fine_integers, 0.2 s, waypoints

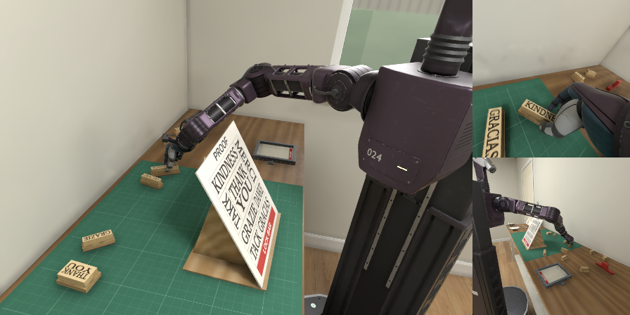R 373 -576 831, 34 -6 -94, -20 -98 -1, 12, tips 13 22 104, 13 58 105, 5 37 63, -9 34 56, -18 33 50. Base. Camera 692 266 1363, -51 -71 -48, -83 55 7
37252,-57577,83126,30567,-3097,5414,1246,1291,2204,10449,1321,5762,10513,538,3658,6257,-854,3359,5572,-1766,3259,5009,0,0,0

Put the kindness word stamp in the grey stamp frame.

37188,-57628,82828,30547,-3098,5429,733,1290,2493,10395,1322,5469,10458,531,3594,6225,-855,3361,5465,-1820,3243,5016,0,12,1
